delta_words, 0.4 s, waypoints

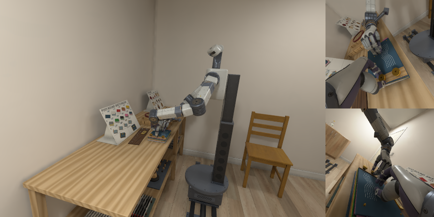R 26 540 1331, -32 75 -58, -36 -67 -65, 9, tips 16 37 122, 24 61 125, 7 61 125, -10 40 66, -21 39 59. L -20 535 1218, 0 100 0, -11 0 -99, 14, tips 16 -31 124, 17 -62 125, 6 -58 124, -10 -43 56, -22 -42 51. Base. Camera 590, 1 25 97, 100 -5 0

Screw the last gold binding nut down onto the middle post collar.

R left 2 down 13 away 3 tipaway 1 open 28t496472504i500500500m500500500r500500500l500500500 L left 1 down 1 near 1 ccw 3 tipright 1 close 14t499494499i503506499m500502499r500500500l500500500 B500500500
